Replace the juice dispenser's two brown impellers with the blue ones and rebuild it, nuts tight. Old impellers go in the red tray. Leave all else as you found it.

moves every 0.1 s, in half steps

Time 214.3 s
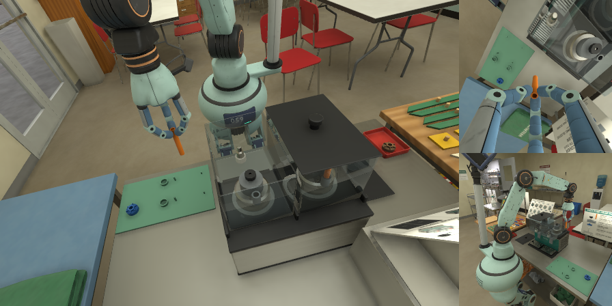C545 R453581348501600500532500405008t500486645i510506645m491505644e477496430

R437598535i495496497
R439600534500496502500
R441602534500496502500
R443600531500496502500
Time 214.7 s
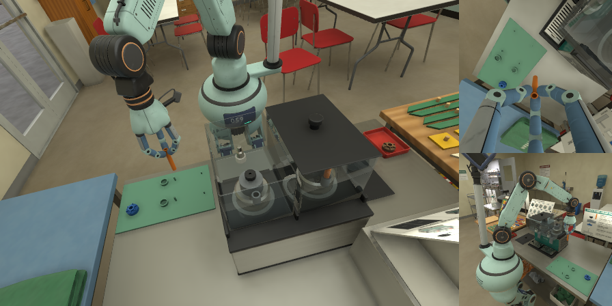C545 R439603356501600500536500407008t500486645i510505645m491505644e471499426

R443604533500496502500
R445604531500494500500
R449606530
R456604525498496502500
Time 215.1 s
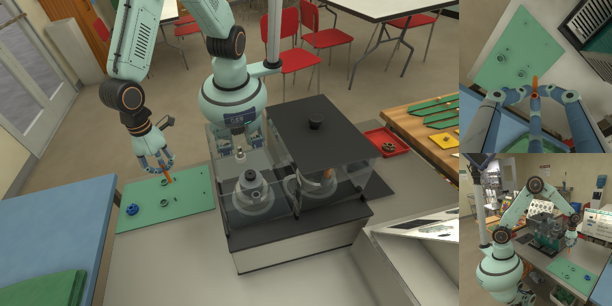C545 R427626363501600500539500408008t500486645i510505645m491505644e462506419

R465596519498496502500
R480576512500496500500
R493556505
R498526500
